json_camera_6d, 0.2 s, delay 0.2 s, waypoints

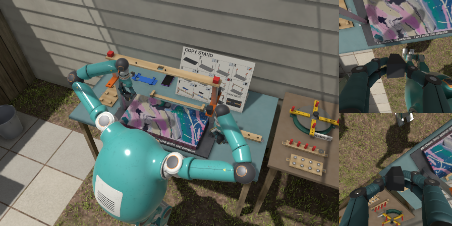R 275 137 1539, 13 61 78, -54 -62 57, 25, tips 0 -22 145, 12 20 146, -12 21 146. L -249 -106 1743, 3 67 74, 81 41 -41, 26, tips 0 22 145, 12 -21 146, -12 -21 146. Base. Camera 2346, -4 -66 -75
{"right": {"position": [0.275, 0.137, 1.539], "rotation": [-0.833, 0.493, -0.251, -0.539, -0.620, 0.571], "gripper": 0.025, "thumb": [0.000, -0.022, 0.145], "index": [0.012, 0.020, 0.146], "middle": [-0.012, 0.021, 0.146]}, "left": {"position": [-0.249, -0.106, 1.743], "rotation": [0.580, -0.619, 0.530, 0.814, 0.414, -0.406], "gripper": 0.026, "thumb": [0.000, 0.022, 0.145], "index": [0.012, -0.021, 0.146], "middle": [-0.012, -0.021, 0.146]}, "base": [0.000, 0.000, 0.000]}

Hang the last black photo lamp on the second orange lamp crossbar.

{"right": {"position": [0.274, 0.136, 1.539], "rotation": [-0.833, 0.494, -0.250, -0.539, -0.619, 0.571], "gripper": 0.010, "thumb": [0.000, 0.004, 0.134], "index": [0.012, -0.002, 0.137], "middle": [-0.012, -0.002, 0.136]}, "left": {"position": [-0.249, -0.106, 1.743], "rotation": [0.585, -0.617, 0.526, 0.810, 0.414, -0.416], "gripper": 0.012, "thumb": [0.000, -0.004, 0.134], "index": [0.012, 0.002, 0.138], "middle": [-0.012, 0.001, 0.137]}, "base": [-0.004, 0.048, 0.029]}
